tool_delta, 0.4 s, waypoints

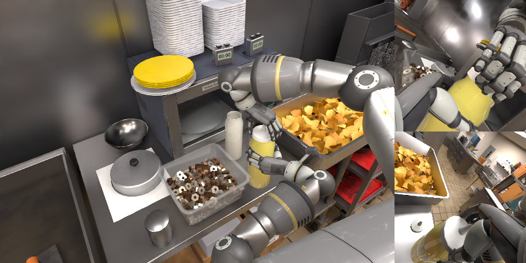R 164 515 600, 1 100 0, 94 -1 -33, 60, tips 6 6 104, 20 78 105, 2 79 105, -11 73 102, -23 75 92. L 165 577 596, -16 14 98, 99 1 16, 73, tips 12 7 104, 18 -79 106, 3 -79 105, -10 -80 103, -23 -76 91. Camera 741, -5 64 77, 100 7 0

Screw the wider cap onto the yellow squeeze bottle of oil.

R500500491502501489503t501499500i500502500m500502500r500501500l500502499 L500500499504500499485t506464501i499523500m500511499r500505500l499501500
